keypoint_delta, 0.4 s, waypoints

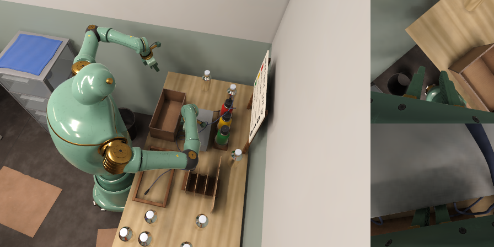R 44 1310 712, -2 100 1, -20 1 -98, 10. L -151 1139 1045, 30 94 13, 43 -1 -90, 28. Base. Camera 1355, 2 87 50, 100 -2 0

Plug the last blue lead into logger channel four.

R503499499501501488505501509 L501500500500501500500500500 B500500500
